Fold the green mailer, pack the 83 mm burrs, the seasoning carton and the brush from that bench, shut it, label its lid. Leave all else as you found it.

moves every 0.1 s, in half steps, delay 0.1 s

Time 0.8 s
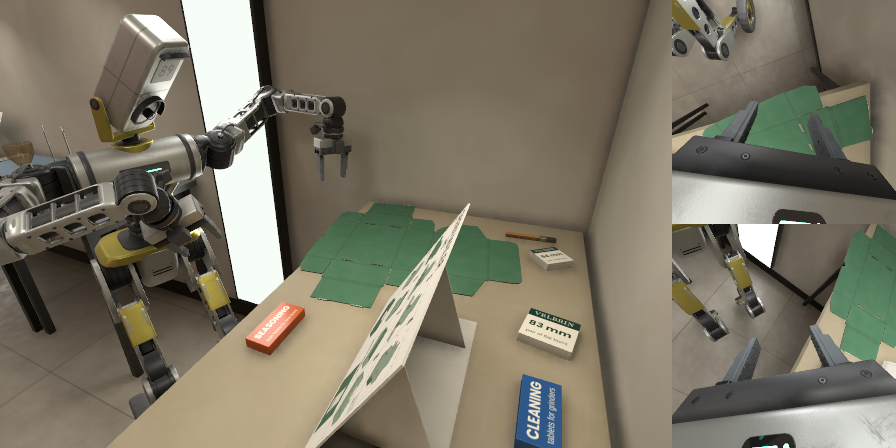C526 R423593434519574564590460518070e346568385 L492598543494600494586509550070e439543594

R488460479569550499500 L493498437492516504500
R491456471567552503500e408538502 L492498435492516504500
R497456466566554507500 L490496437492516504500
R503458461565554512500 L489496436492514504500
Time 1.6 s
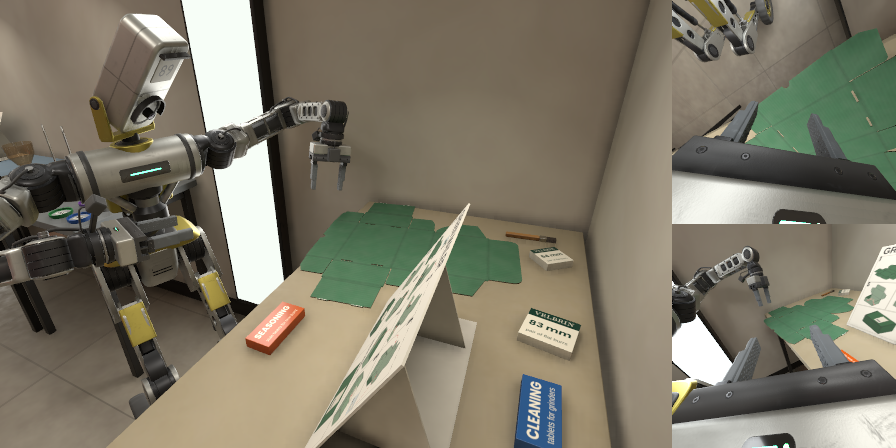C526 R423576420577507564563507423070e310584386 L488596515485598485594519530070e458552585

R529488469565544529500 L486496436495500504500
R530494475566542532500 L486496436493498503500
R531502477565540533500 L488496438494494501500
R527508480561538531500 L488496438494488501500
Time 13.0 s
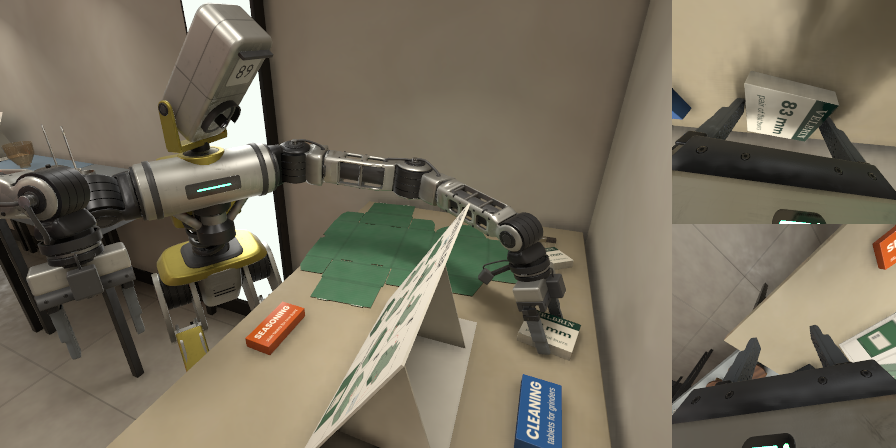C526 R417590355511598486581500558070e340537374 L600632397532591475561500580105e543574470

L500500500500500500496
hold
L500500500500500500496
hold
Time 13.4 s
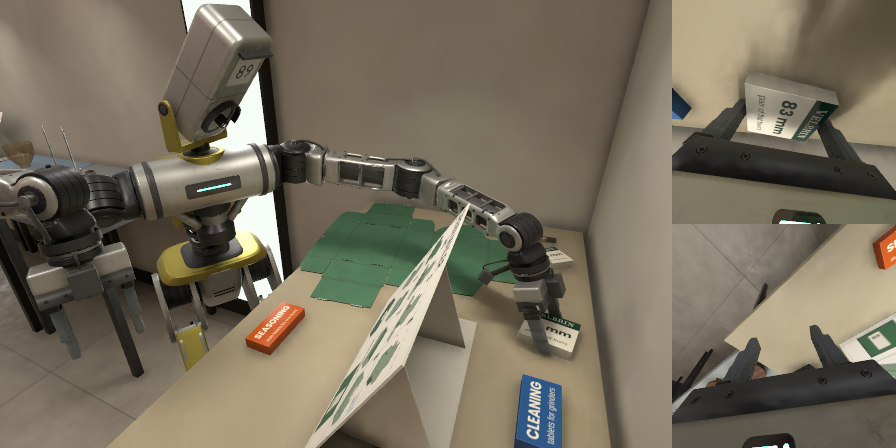C526 R417590355511598486581500558070e340537373 L600632397532591475561500580097e543574470

L500500500500500500496
hold
hold
L500500500500500500496
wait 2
L499458502500500500506
L502414504
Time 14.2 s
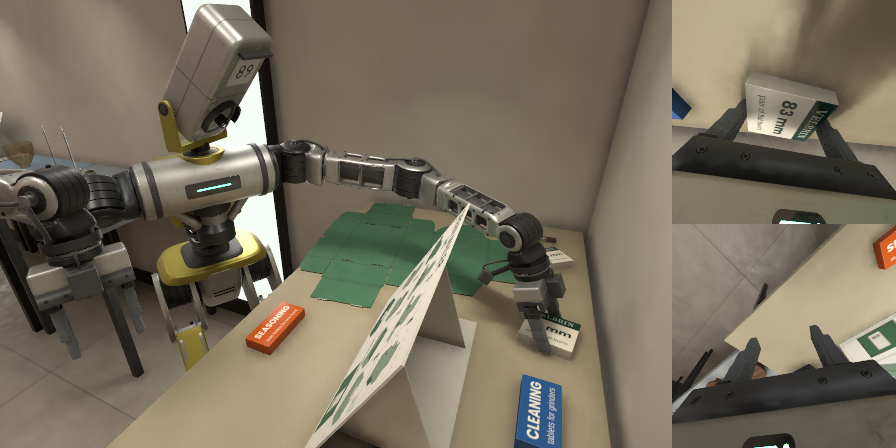C526 R417590355510598486581500558070e340537373 L600631397532592476561500580091e543574470

L506384512497500500500
L508378520494500501500
L506376526494498501500e504450525
L499376526494496501500e501452523
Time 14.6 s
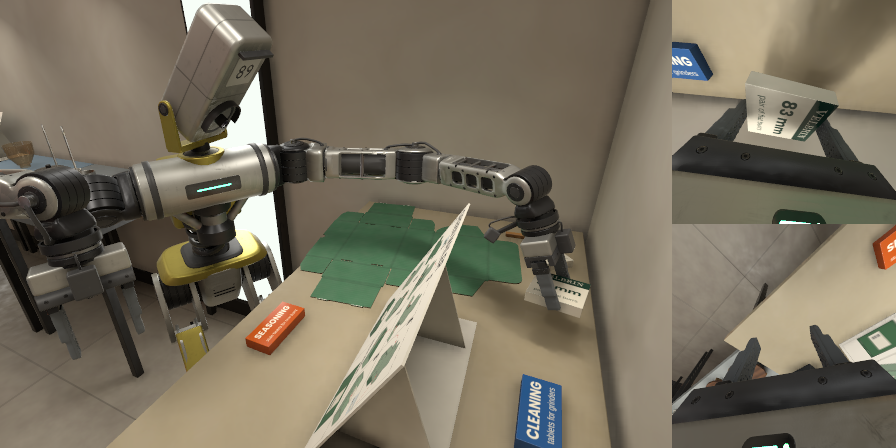C526 R417590354510598486581500558070e340537373 L602606400532591474560502580091e544566474

L486378524494496501500e501456520
L471380517494498501500e497458518
L453386508494496501500e496458517
L434394503496496502500
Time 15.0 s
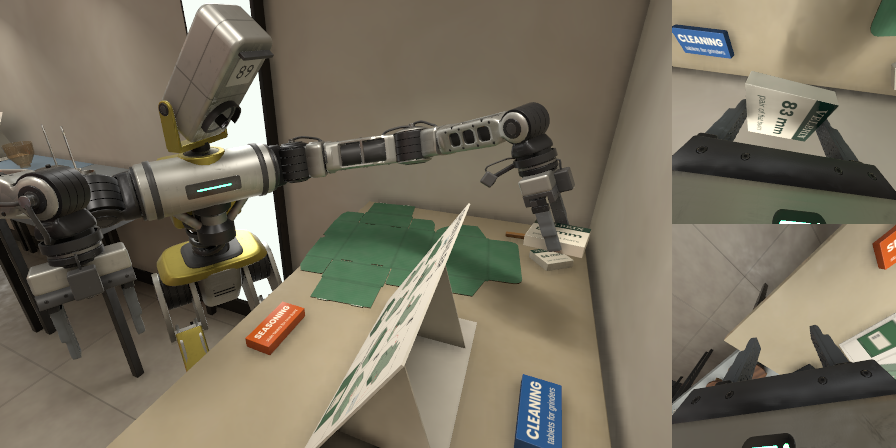C526 R417590355510598486581500558070e340537374 L597580405532590471558506581091e544556478

L419406494496496502500
L404420487
L393436481499498502500
L386450478499496502500
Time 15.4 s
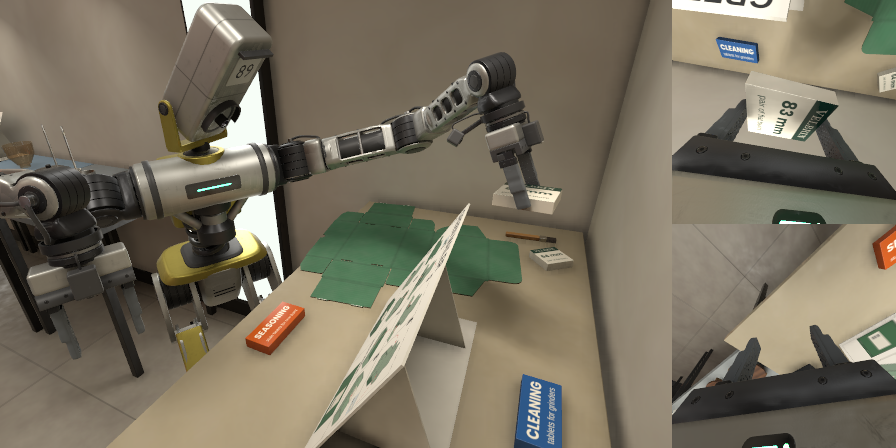C526 R417590355510598486581500558070e340537373 L578561404532590469556508583091e543549480

L380468477500496500500e491478481
L378482475500496500500e491480479
L378502475502496501500e490486473
L376518474502496501500e487480474
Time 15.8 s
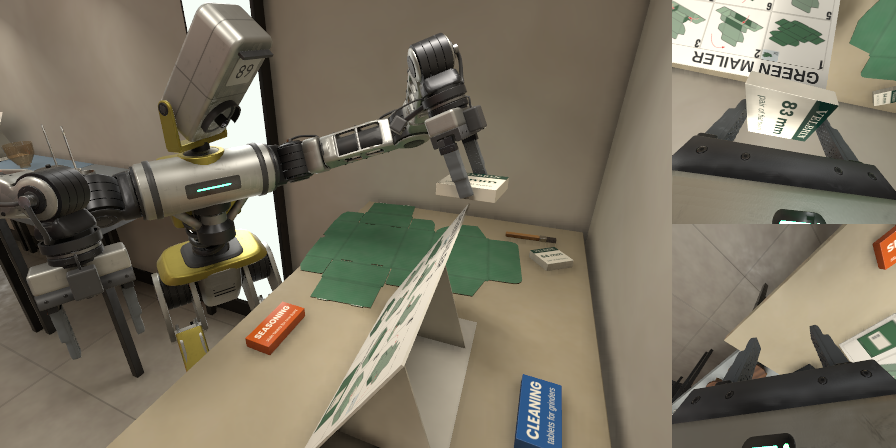C526 R417590355510598486581500558070e340537373 L553555399533590470553509584091e541544476

L381536475502496501500e486480471
L386550478502496501500e486480471
L393566481503496500500e485488465
L401576484503496500500e485500455
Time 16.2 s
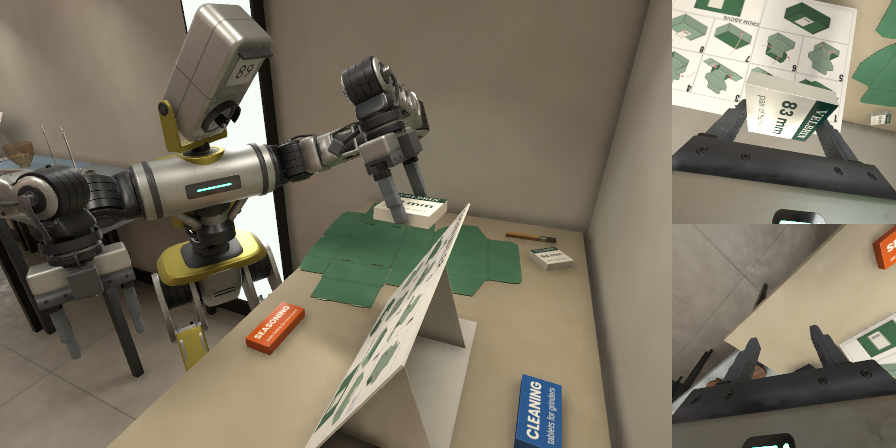C526 R417590355510598486581500558070e340537373 L527564394534590473550507586091e538540470

L412586487504496501500e487514452
L419594490504496501500e487520449
L425600492504496501500e486528446
L429602494503496500500e483532444
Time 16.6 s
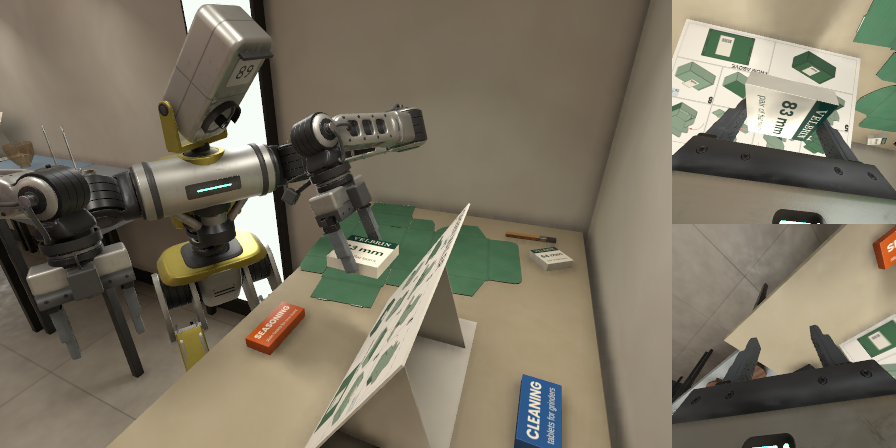C526 R417590354510598486581500558070e340537374 L508584391535591477547504588091e535542460

L436604497503496500500e481534447
L442606496503496500500
L443608497504496501500
L447600499504496501500
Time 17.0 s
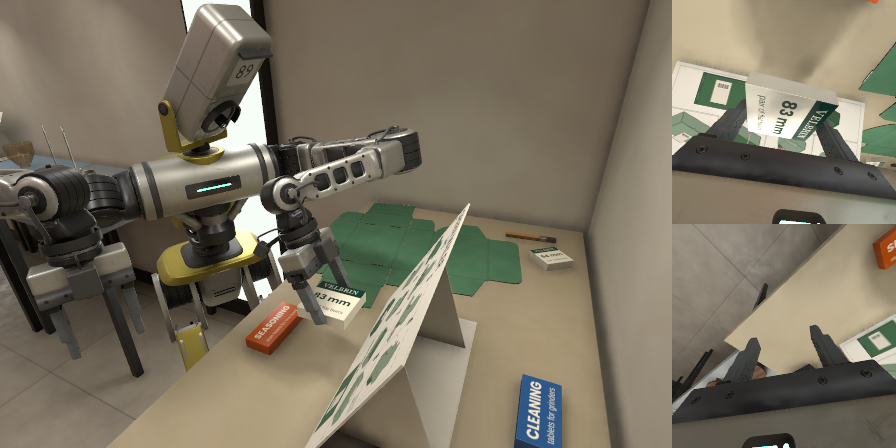C526 R417590355510598486581500558070e340537373 L494608390536591481544501590091e531551447

L468558500
L490516500
hold
hold
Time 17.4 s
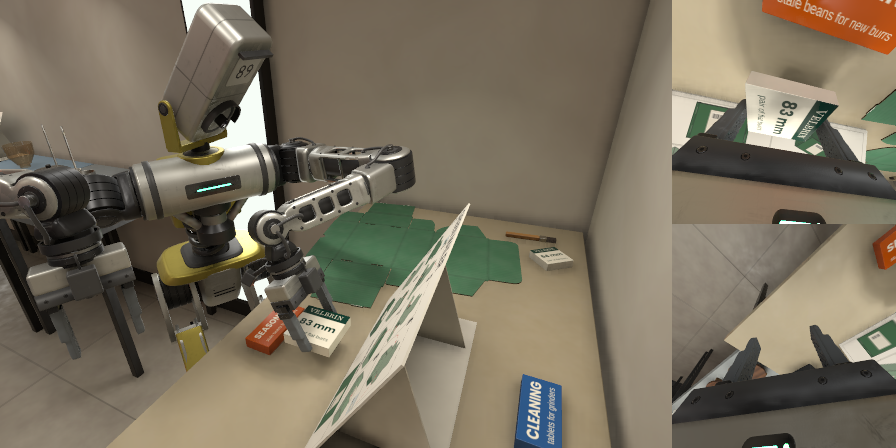C526 R417590355510598486581500558070e340537373 L489619390536592483543500590091e527558440

hold
hold
hold
L500496500
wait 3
L500530500
L500562500e496528492
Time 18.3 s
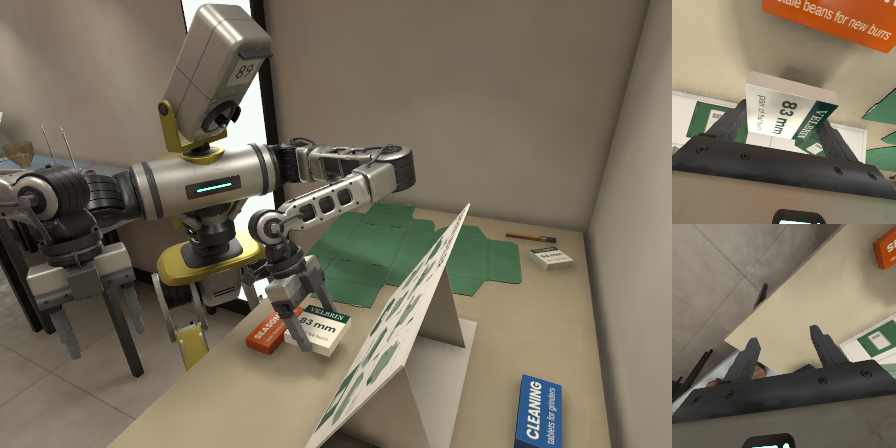C526 R417590355511598486581500558070e340537373 L489619390536592483543500590091e527558440

L500558500e494524491
Re500500500 L499534502
L499516502
hold
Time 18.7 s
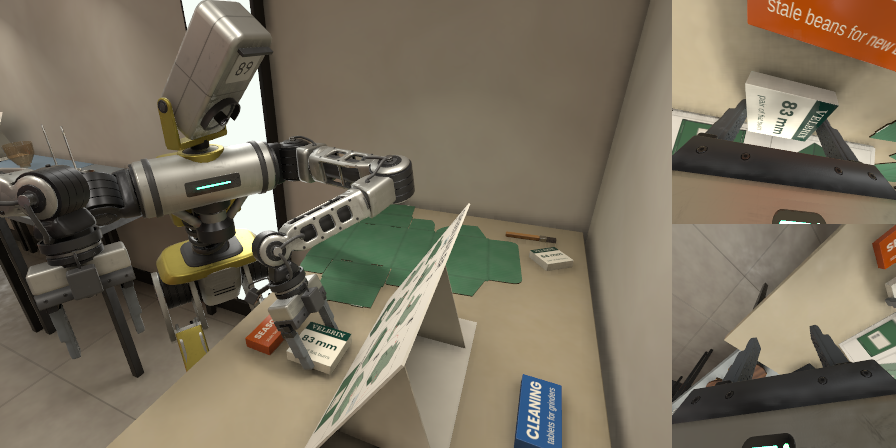C526 R417590355511598486581500558070e340537373 L489630390536592483543500590091e527564439

hold
hold
R509514501 L500500500500500500515
R516528502 L500494500
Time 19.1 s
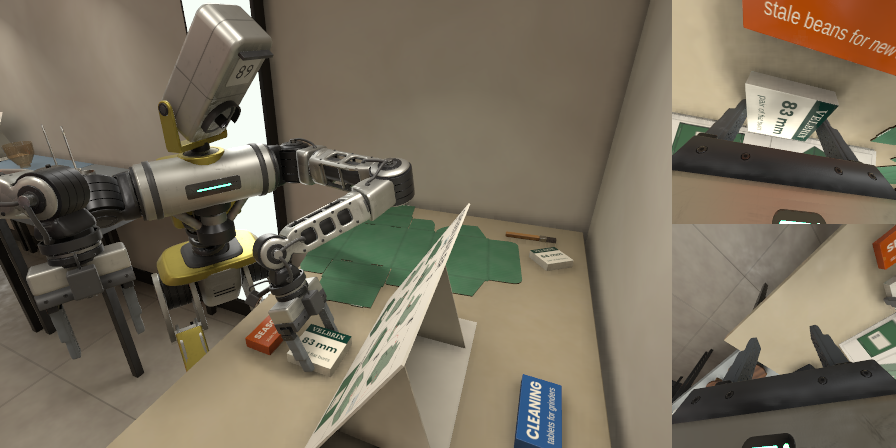C526 R417590355511598486581500558070e340537374 L489631390536592483543500590091e527565439

R519534501 L501464506502504501500e506472509
R520532502 L504436512503512502464
R520530502e521498488 L508440530507526507500
R520532502e522494489 L515460548512540514500
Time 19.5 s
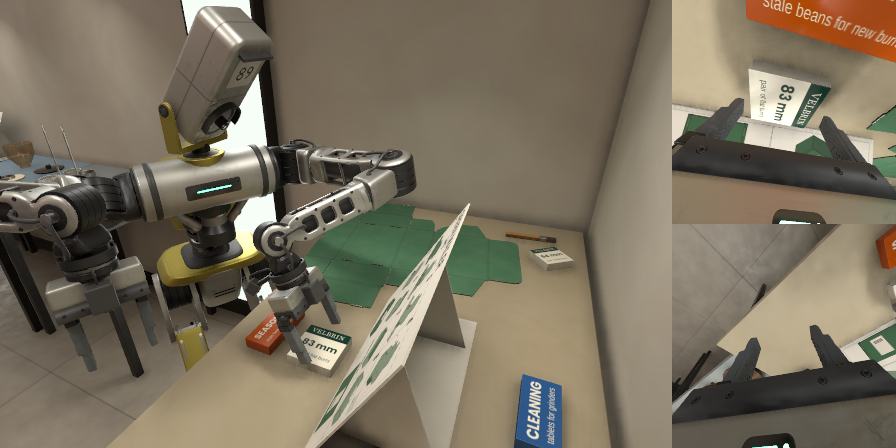C526 R421597355510598486581500558070e343538371 L489623391535592482547500588104e528560442

R520534502 L517472556514546515500
R519532501 L515476555514548515500
R519530501 L515478555514548515500
R519530501 L515480552514544512500
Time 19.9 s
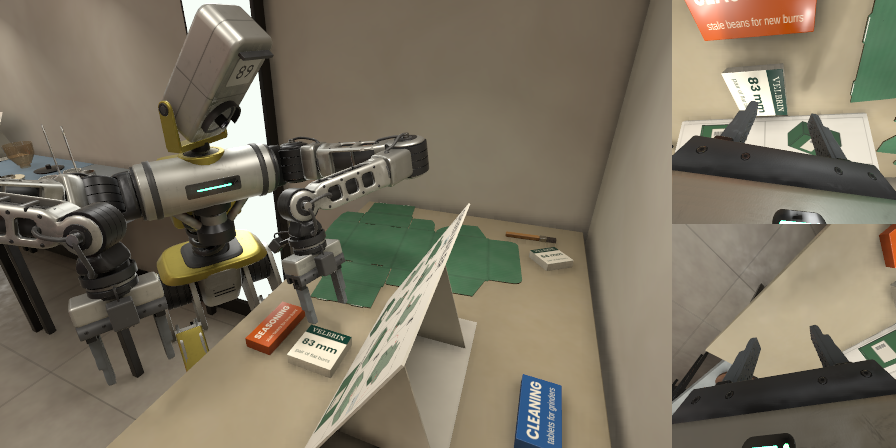C526 R425604355510598486581500558070e348538369 L492616402518597482573499568070e538556458

R512518501 L509488533507526507500
L503496510503508502500
R500500500500498500500
hold
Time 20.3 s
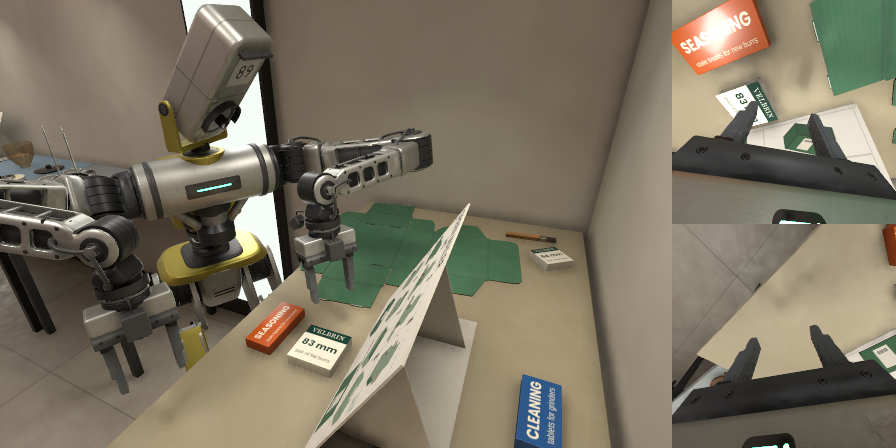C526 R428608355510598486581500558070e352539367 L494613410509598485586500551070e542557468

hold
L500500500
hold
hold
L500502500
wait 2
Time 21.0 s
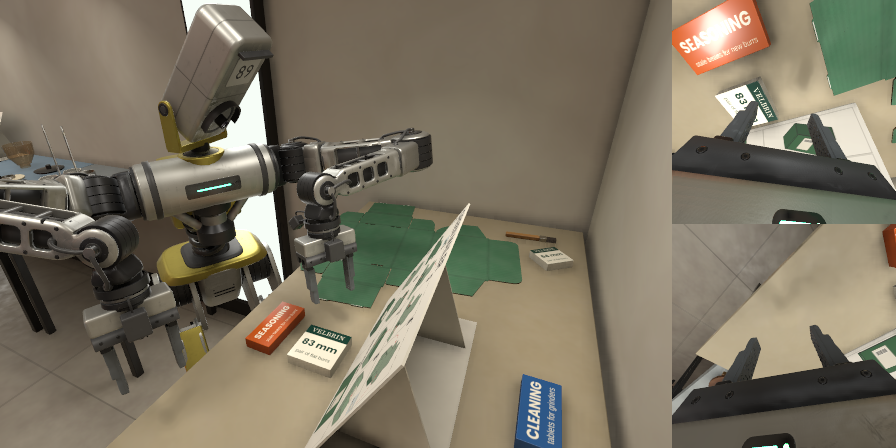C526 R428608355510598486581500559070e352539367 L494613410509598485586500551070e542557468

hold
R500496500 L500496500
R500486500e500484500 L500486500e500484500
R500472500e500470500 L500472500e500470500
R500462500e500460500 L500462500e500462500
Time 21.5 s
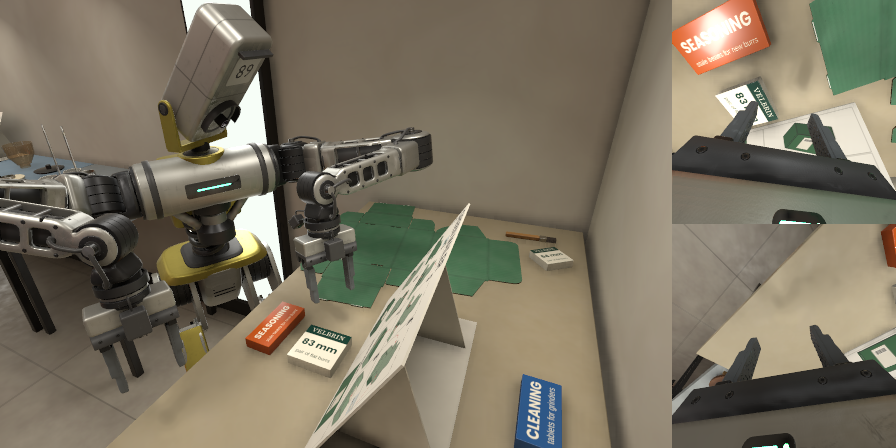C526 R428607355510598486581500559070e351538367 L494612410509598485586500551070e542555468

R500454500e500456500 L500452500e500456500
R500446500e499454502 L500446500e499452502
R500452500e499458502 L500452500e499456502
R500462500e500462500 L500464500e500462500
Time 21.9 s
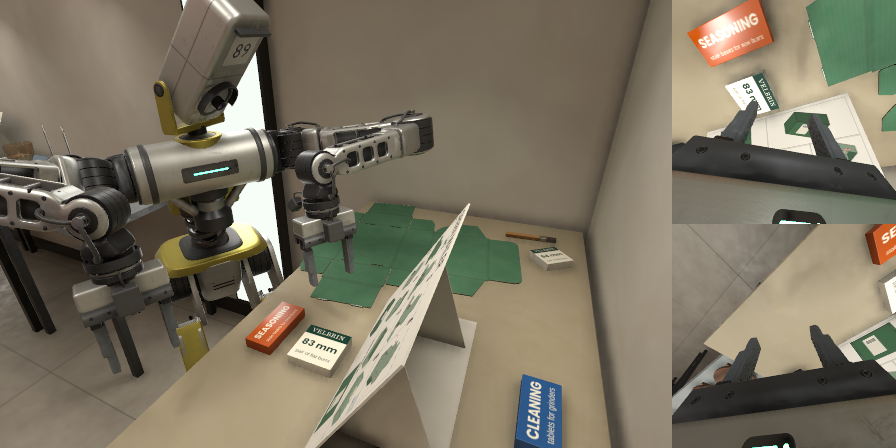C526 R428596355510598486581500559070e351528367 L494601410509598485586500551070e542545468

R500466500e501462498 L500466500e500464500
R500460500e501460498 L500460500e500460500
R500458500e500458500 L500456500e500458500
R500462500e500460500 L500460500e500460500
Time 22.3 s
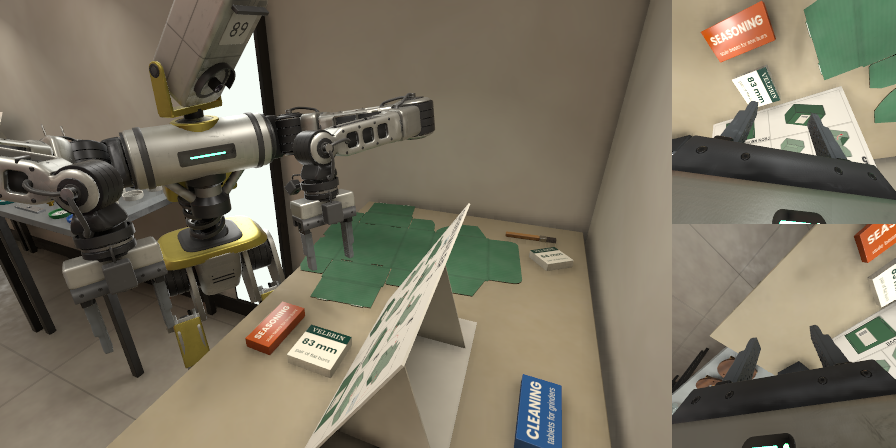C526 R428587355510598486581500559070e351519367 L494592410509598485586500551070e542537468

R500462500e500460500 L500462500e500460500
R500460500e500460500 L500462500e500460500
R500464500e501462498 L500464500e500462500
R500474500e502466497 L500476500e500468500
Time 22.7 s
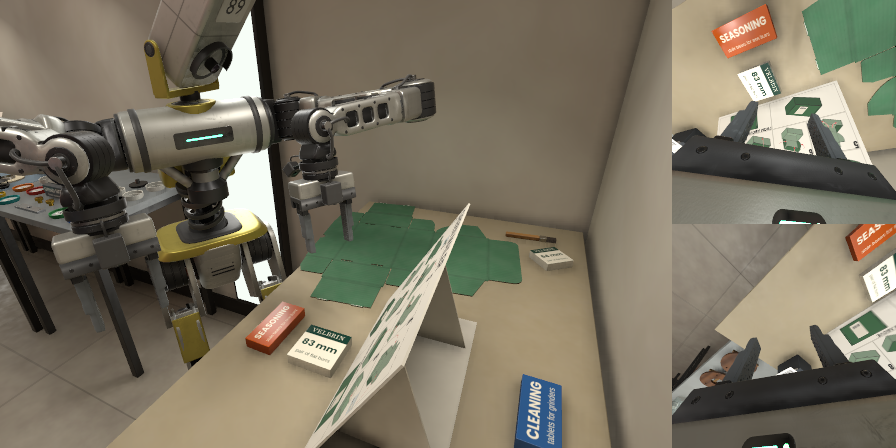C526 R428578355510598486581500559070e351510367 L494583410509598485586500551070e542528468

Re501480498 L500490500
hold
hold
hold
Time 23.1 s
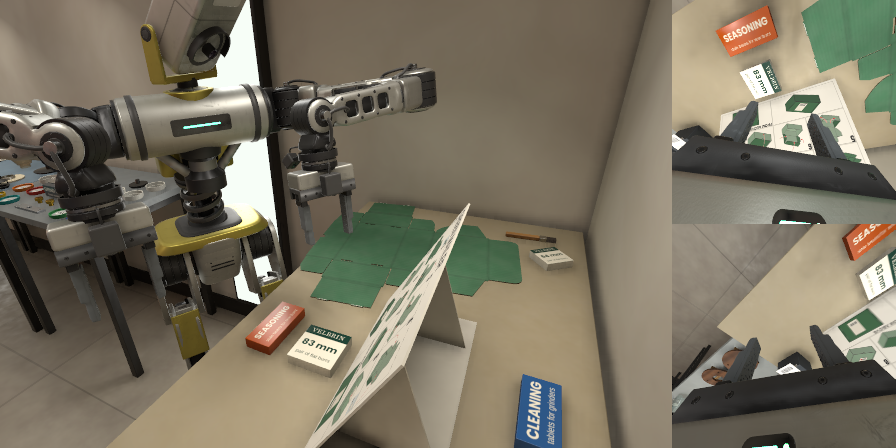C526 R428575355510598486581500559070e352505367 L494580410509598485586500551070e542523468

hold
hold
B500500505
B499500513
B499500523
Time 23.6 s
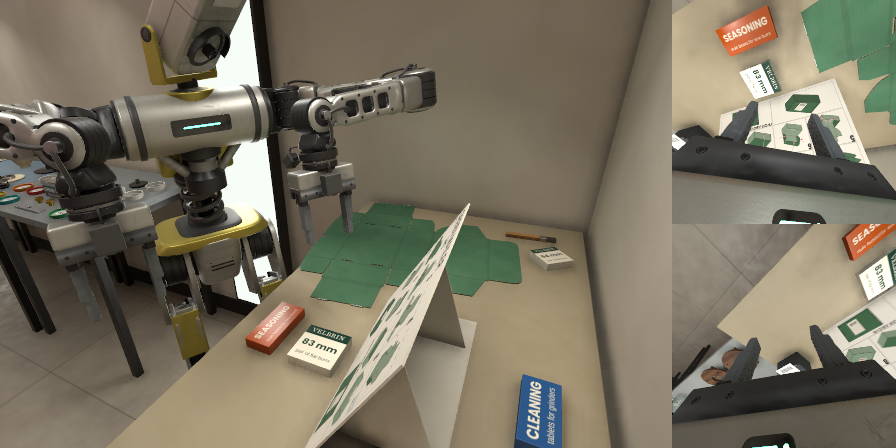C526 R428575355511598486581500559070e352506367 L495580410509598485586500552070e542523468

B498500532
L502500501 B498500541
R502500501 B497500549
B497500557
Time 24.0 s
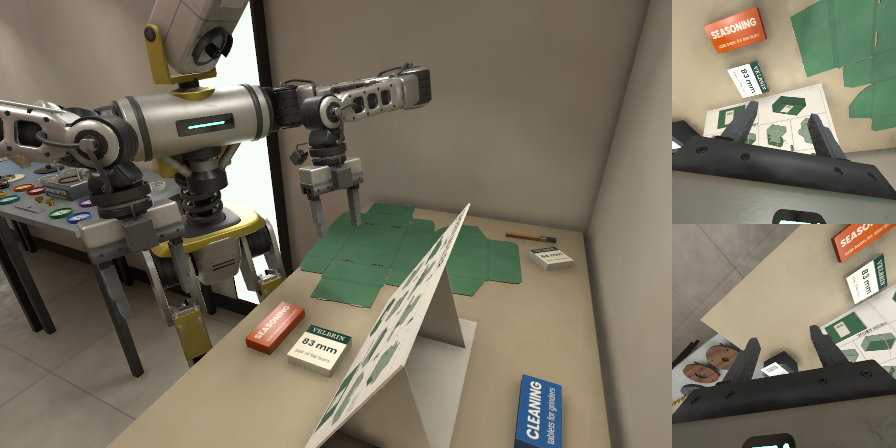C526 R439575358512598487575500567070e362505362 L500580418510598486580500560070e541523481

B497500563
B496500568
B496499573
R502498501 L500500503 B496499576
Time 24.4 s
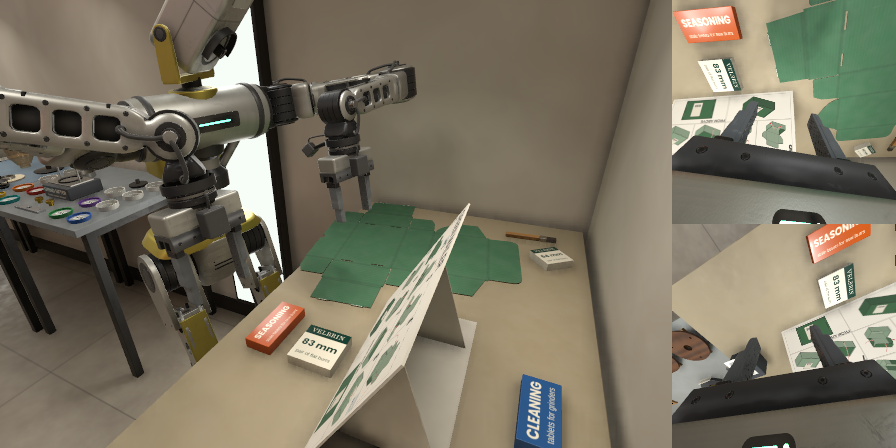C526 R460575365514598490560500580070e383505354 L508580437513598488567500574070e536523506

B496500578
B496500578
B496500578
B496500576
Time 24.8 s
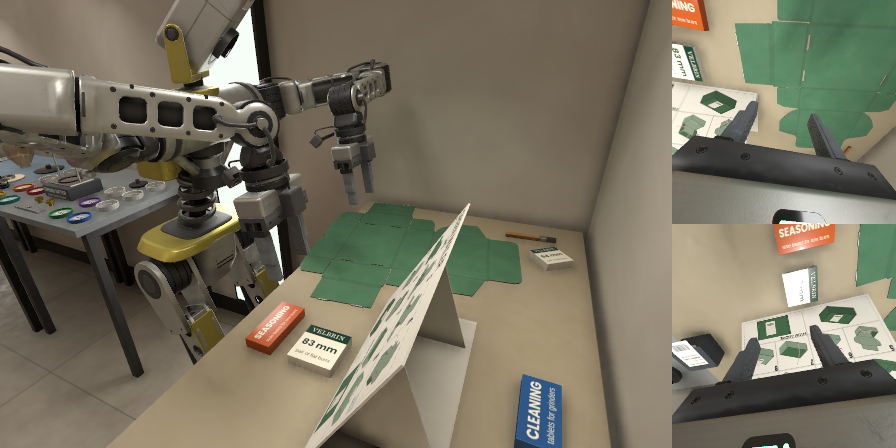C526 R483575380516599493540500592070e412505351 L512580461515598492548500588070e523523535

B496500573
B496499569
B496499564
R498500499 B497500557
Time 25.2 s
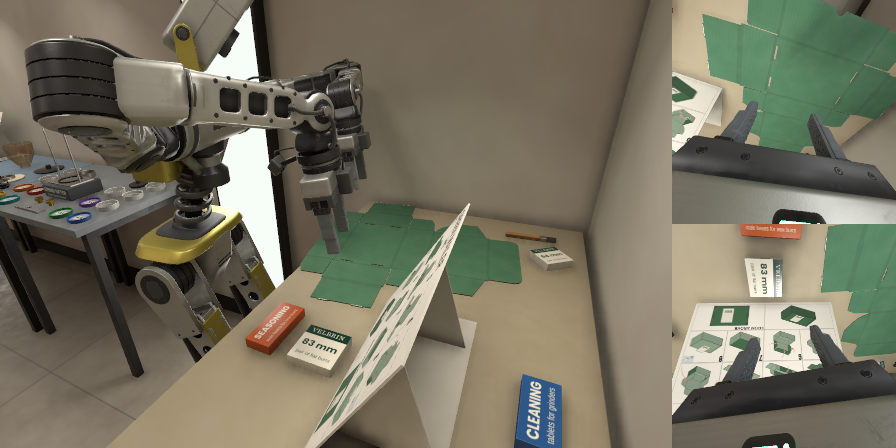C526 R501575399517599497518500598070e438505355 L511580485517598495526500596070e505523559

B498500550
L501500498 B498500542
R500500497 B498500534
B499500524
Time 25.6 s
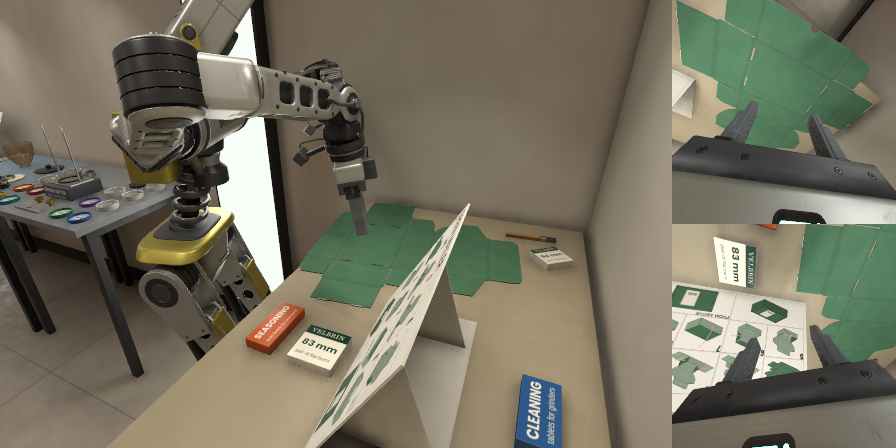C526 R510575414517598500502500600070e455505360 L507580500517598498511500599070e489523573

B499500514
R500500497 L501500498
hold
hold
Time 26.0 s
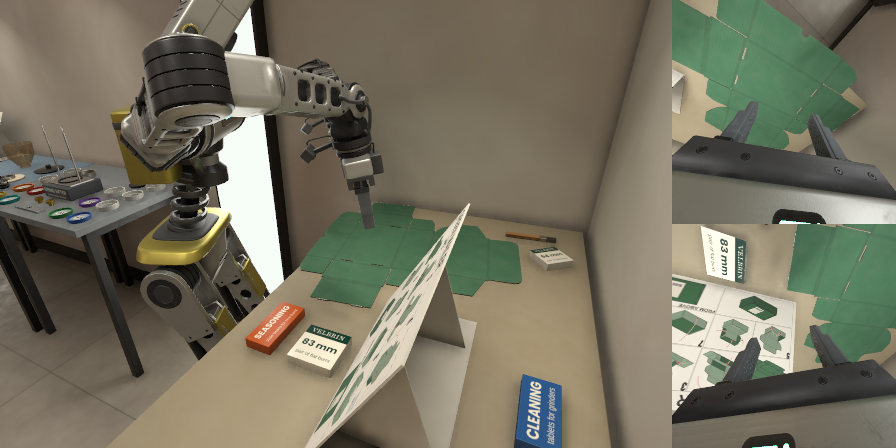C526 R513575419517598501497500600070e460506362 L505580505517598499506500600070e484523576

hold
L500500500
hold
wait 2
L504498498498502499500
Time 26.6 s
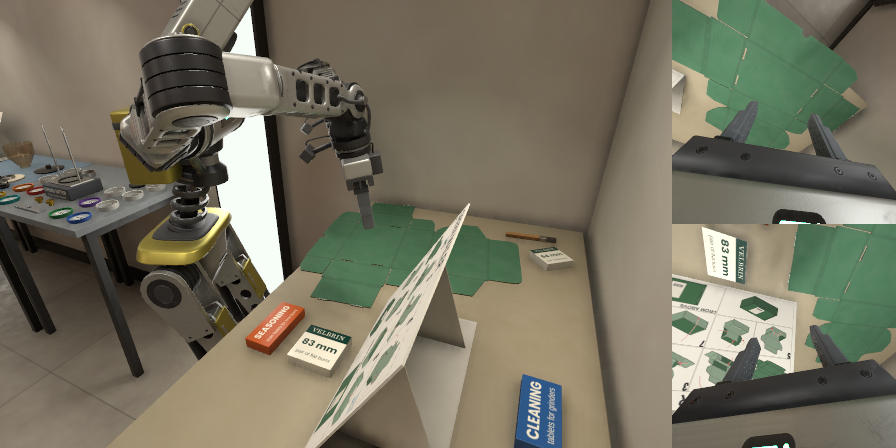C526 R512575419517598501497500600070e460506362 L505580504517598499506500600070e484523576

L516496492498506496500e505508493
L529492483497510493500e510516490
L542486475494514491500e512524486
L555480470492518487500e512534489
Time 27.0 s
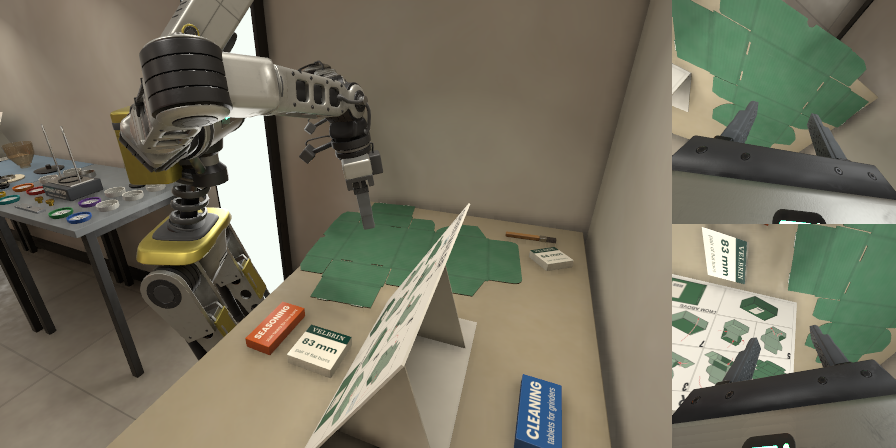C526 R512575419517598501497500600070e460506362 L510579502521598496512501599070e485525575

L566478468492520484500e514540488
Re500500500 L575476470491522481500e513544482
L582476477492522480500e512554479
L587476488494518481500e509562480
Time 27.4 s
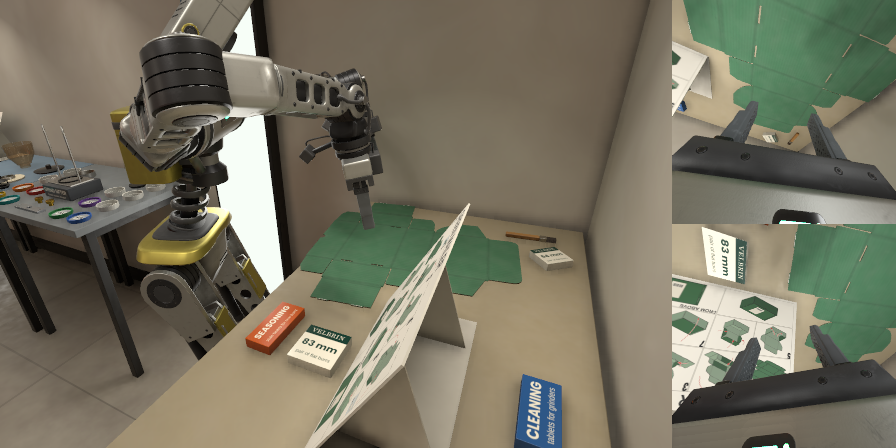C526 R512575419517598501497500600070e460505362 L525574495531594486528505596070e488533572

L590484500494514484500e506566477
L590496514496512485500e501570478
L585510533498510489500e495572479
L578526550500506493500e488576479
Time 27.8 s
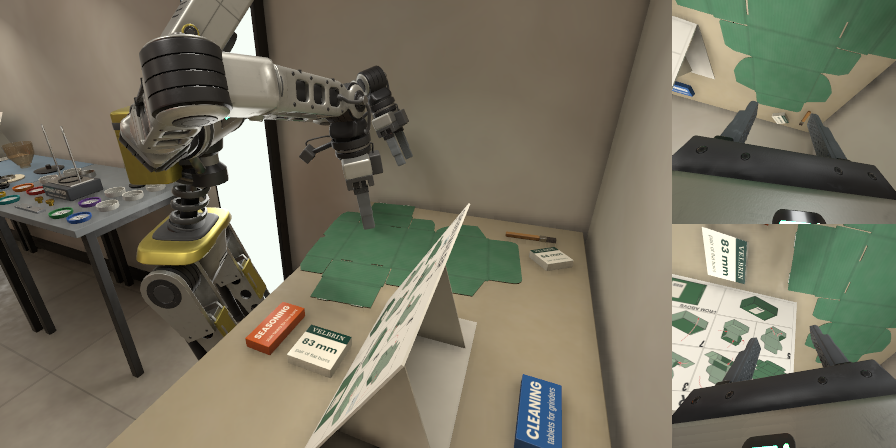C526 R512575419517598501497500600070e460506362 L545571497540589478539505592070e490548567

L567546564502502497500e485570480
L553564571503500502500e479568481
L538574575505500506500e477564481
L522582577506500509500e474558484
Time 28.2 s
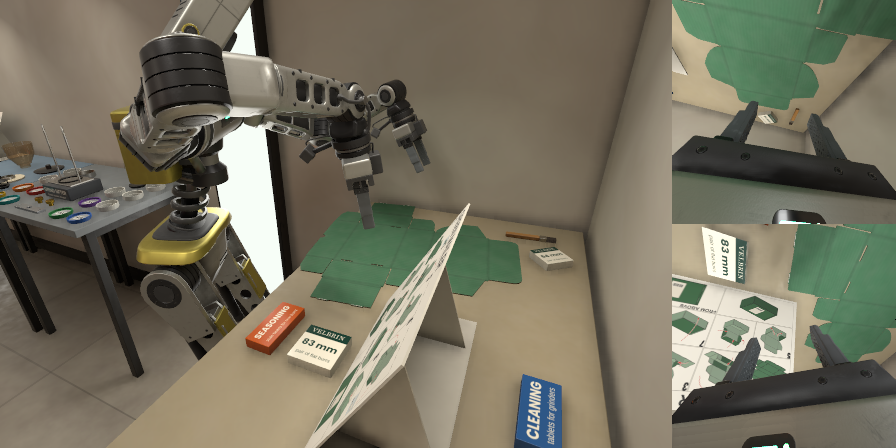C526 R512575419517598501497500600070e460505362 L558583511538590479541504591070e486564562

L508584572506498512500e475550487
L498578562505498513500e478540489
L493566549504500512500e480532491
L489550536503500510500e485524494
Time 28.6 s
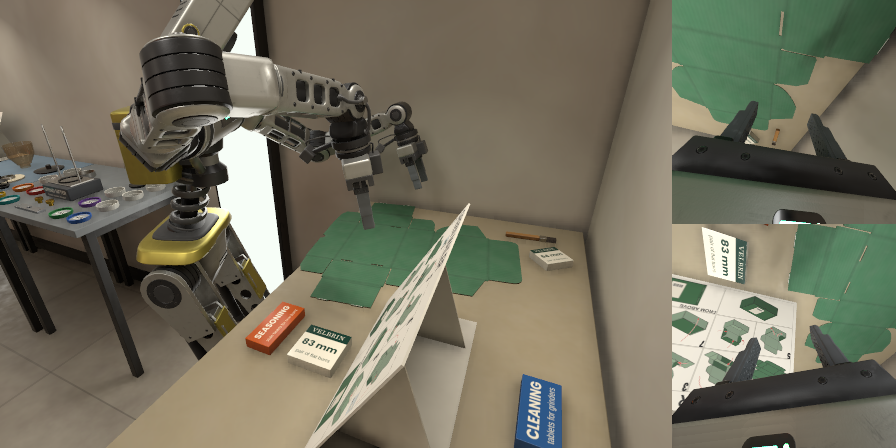C526 R512575419517598501497500600070e460506362 L560600526530594482540505592070e481575559

L492530521e491514496
L497512508502500501500e495506497
L499502502
hold
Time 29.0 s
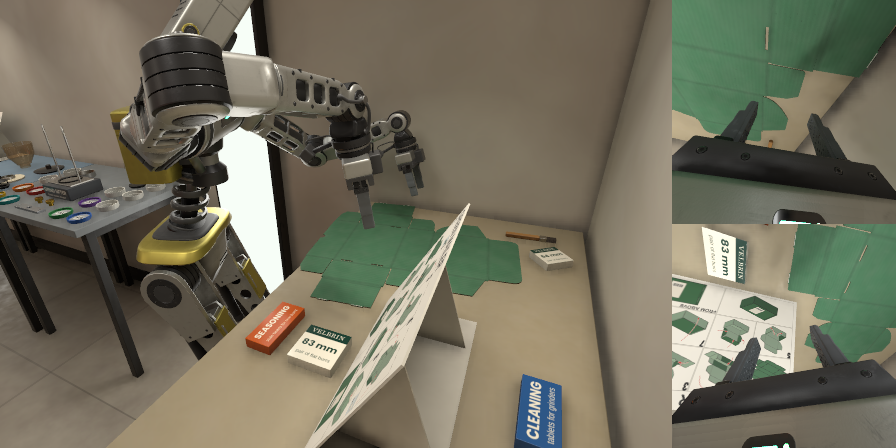C526 R512575419517598501497500600070e460505362 L558606530527595483540505591070e479578558

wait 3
R503502502498500499500
R508506506497498498500e513510506
R515512510494496498500e521518508
R520514514492496497500e530522513
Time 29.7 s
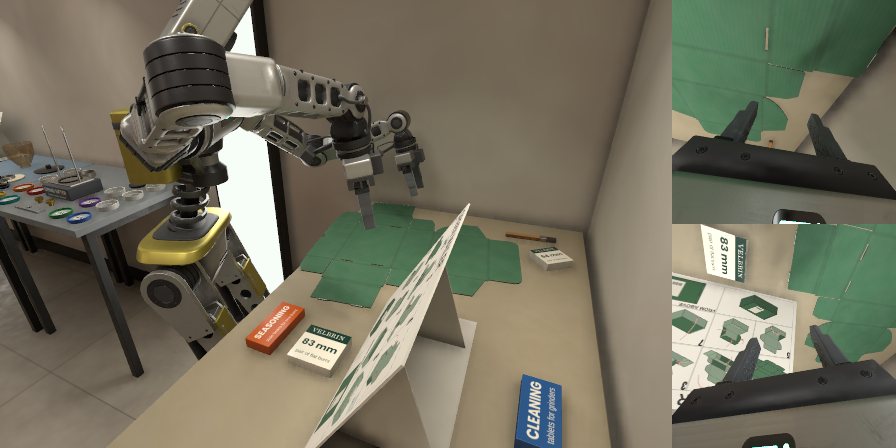C526 R513576419518598500496501600070e461506363 L558606530527595483540505592070e478578558

R525518520492496494500e534528514
R528522527493496493500e539534520
R530524533493496493500e543542523
R531526539496498492500e543554525
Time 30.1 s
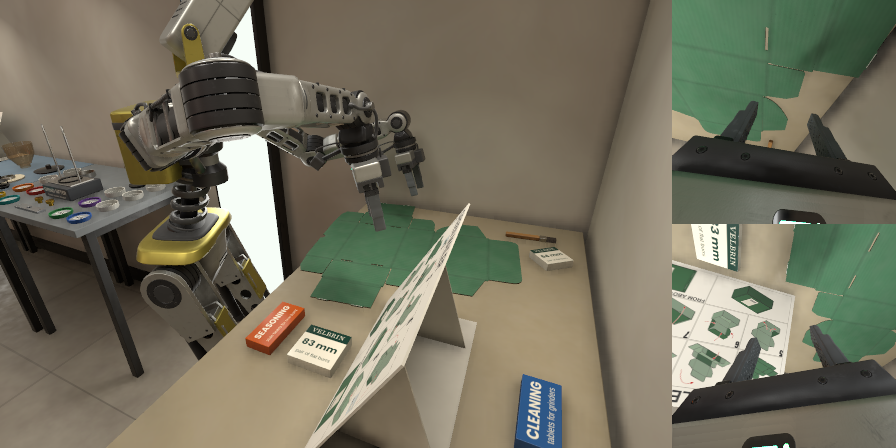C526 R519580424522597495493507600070e469512367 L558606530527595483540505592070e478578558

R531530543497500490500e543562530
R529532550500502490500e538570529
R526532553504504491500e535576534
R523534551506508492500e526580533 Le499500502
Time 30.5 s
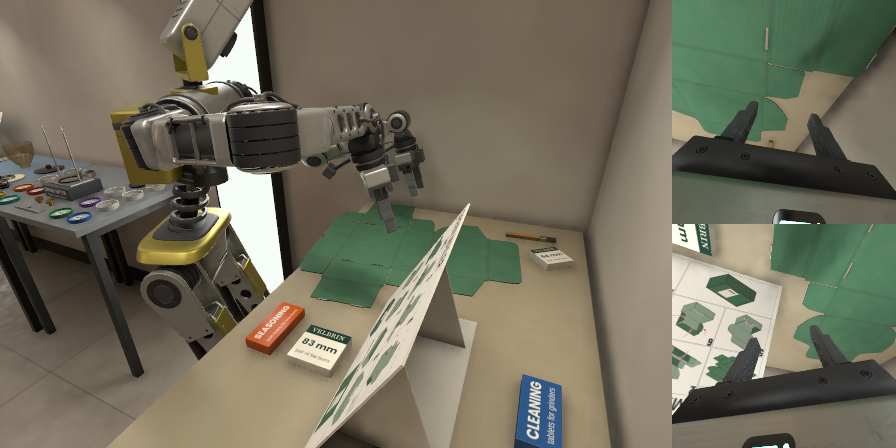C526 R525586433528596492494510599070e478526373 L558606530527595483540505592070e478578558

R520534548509510491500e521582537
R517534546510514492500e511584532
R511536540509518494500e506582533
R509536533510518497500e500578534
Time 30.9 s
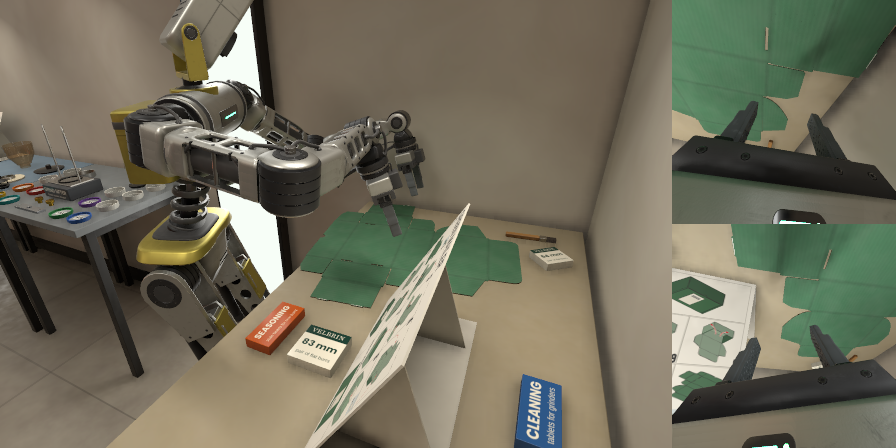C526 R530594444533594495502504600070e483544381 L558606530527595483540505592070e478578558

R506532526508518499500e494572530
R502532518507518500500e490562528
R498530513506518502500e488554524
R499524509506516502500e487544518
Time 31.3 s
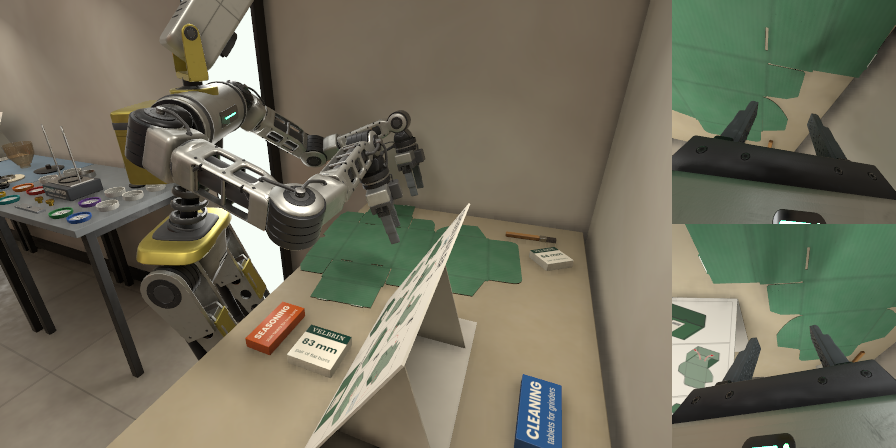C526 R531601450533594496517498599070e482560388 L558606530527595483540505592070e478578558

R499518504504512501500e489532512
R498512503502508501500e493520507
R497506500e497510505
R500502500
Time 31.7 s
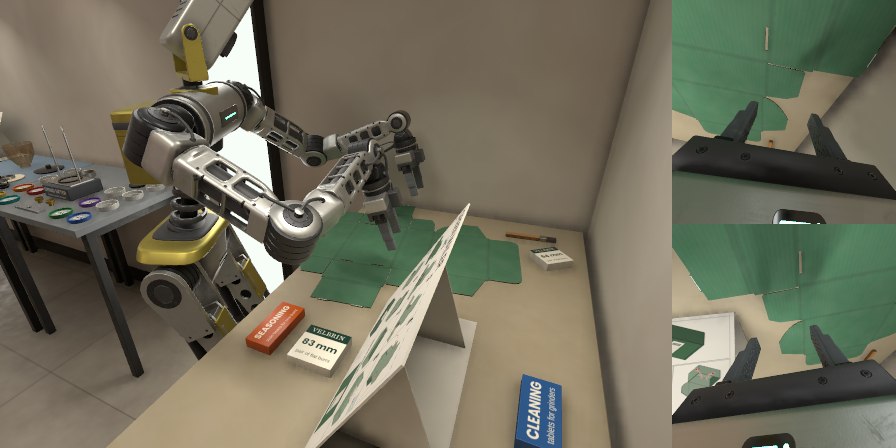C526 R531606452531595496526495596070e480567391 L558606530527595483540505592070e478578558

hold
hold
hold
R500526500503500510500 L500526500503500510500
R500552500506498519500 L500552500506502519500
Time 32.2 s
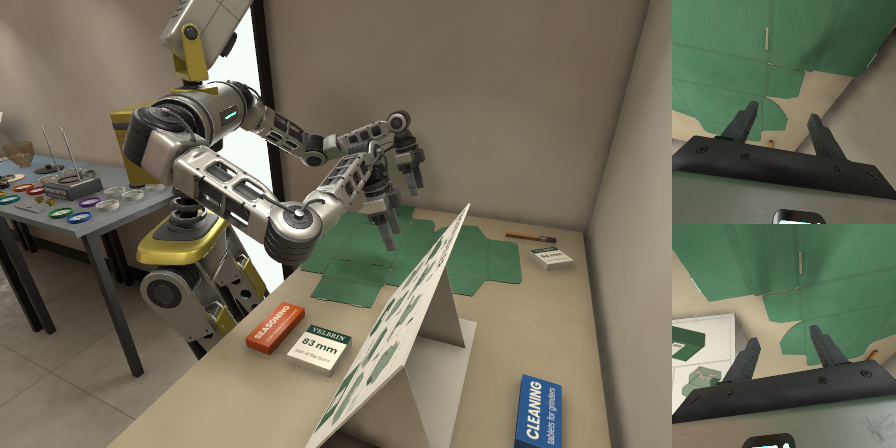C526 R531606452531595496527495596070e480568392 L558606530527595483540505592070e478578558

R500562500507498522500 L501560498509502521500
R497560500507498522500 L501558498511500520500
R497558500508500520500 L500558500511500520500
R500558500508500520500 L500558500508502520500
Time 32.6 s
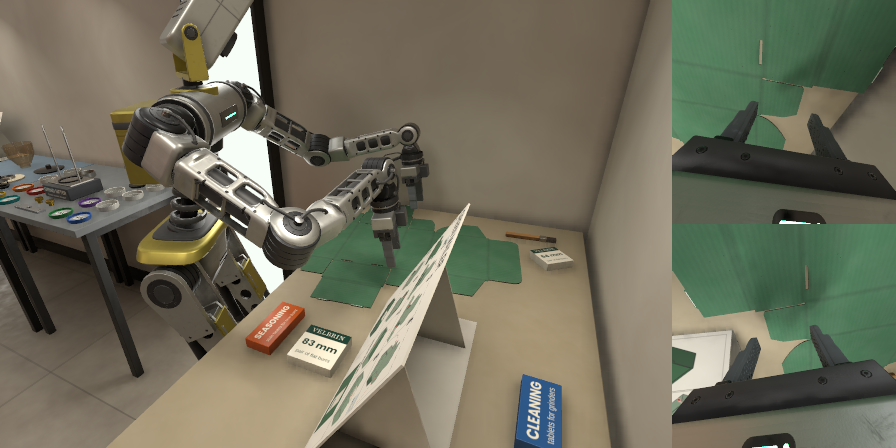C526 R530618452516599501526495596070e479572394 L558618530512599489540505592070e483576552

R500552500505498518500 L498552499507502517500
R500544500504498512500 L500544500506500512500
R499534502503500507500 L500534500503500507500
R500524500 L500524500
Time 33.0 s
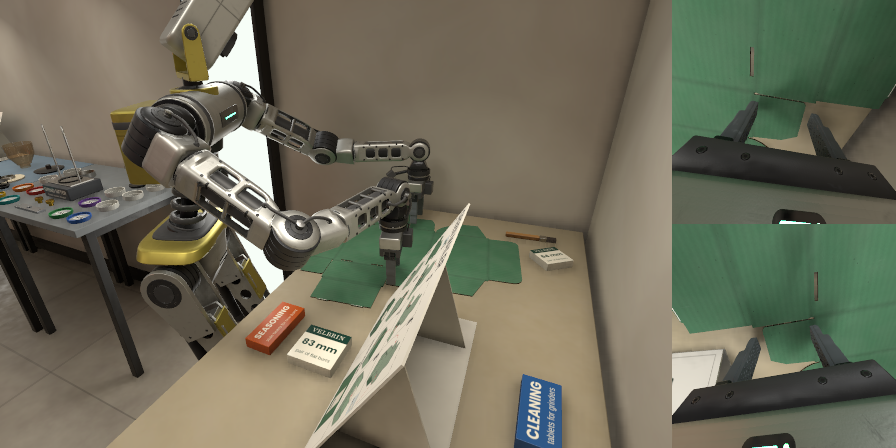C526 R530630452503600505526494596070e478575398 L558630530498600495540506592070e488572545

R500512500 L500512500
hold
hold
R500506503 L498506499
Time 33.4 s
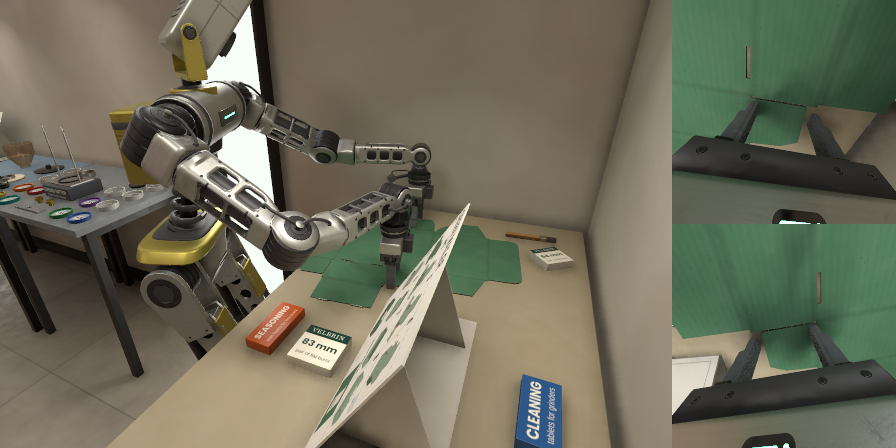C526 R530632452502600505527495596070e478575399 L558632530498600495540505592070e489572543

R501502508 L496502495
R504502512 L495502489
R504502515 L495502487
R504502512 L495502489
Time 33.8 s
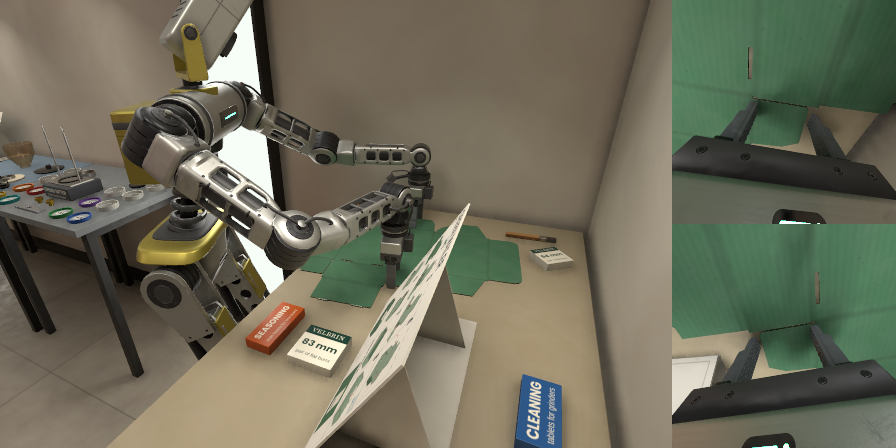C526 R530632453501600504527496596071e478575400 L558632529498600496540505592071e488573543

R501500508502500497500 L497502493497500498500
R501494508502500484500 L499496494489500488500
R501488508501500471500 L499490494484498477500
R501486508501502471500e488502472 L497486493483496476500
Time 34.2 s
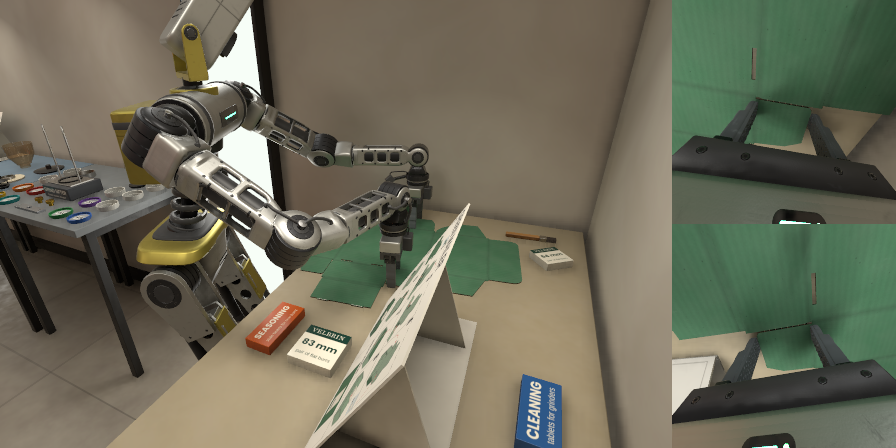C526 R531632453506600503527495596071e478576399 L558632529502600493540505592071e485576546

R503488507500504476500 L499488492484496481500
R504490508501506478500 L500492490486496485500
R504490508502506480500 L499492492486494485500
R504490508502508480500 L499492492486492485500
